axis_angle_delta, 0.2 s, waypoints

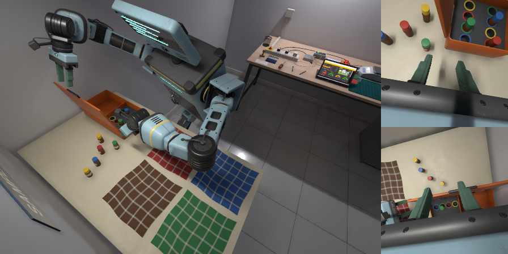R 564 -210 389, 36 8 -93, 23 -97 1, 50. L 445 -21 142, 12 -59 -80, -98 -20 0, 47. Base. Camera 638 592 831, -49 -45 -74, -72 69 6

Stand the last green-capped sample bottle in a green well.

right position: 0.0 0.0 0.0
left position: 3.5 1.2 -1.1; rotation: -0.99 -0.14 -0.06 3.3
base: 0.0 0.0 0.0
